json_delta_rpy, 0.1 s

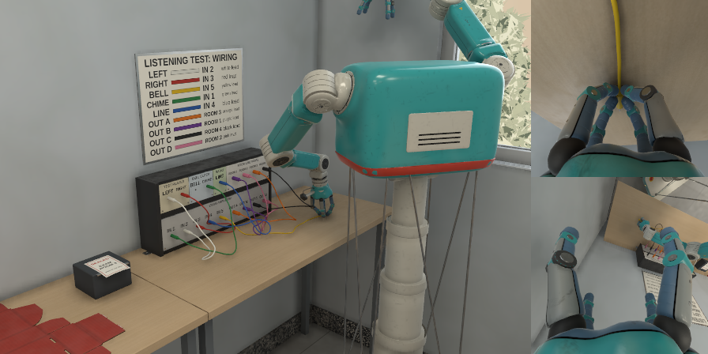R 480 -90 1517, 14 10 -98, -17 98 7, 126, tips 0 -73 123, 72 0 123, 0 72 123, -72 0 123. L 444 106 774, 7 -17 -98, 39 91 -13, 10, tips 0 11 123, 11 0 123, 0 -12 124, -13 0 123. Base. Camera -1316 776 1485, 93 -23 -29, -24 -97 -1

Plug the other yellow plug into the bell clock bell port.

{"left": {"grip": 0.00, "thumb": {"thumb_x": 0.0, "thumb_y": 1.7, "thumb_z": 0.9}, "index": {"index_x": 0.9, "index_y": 0.0, "index_z": 1.6}, "middle": {"middle_x": 0.0, "middle_y": -1.8, "middle_z": 1.0}, "ring": {"ring_x": -2.1, "ring_y": 0.0, "ring_z": 1.7}}}
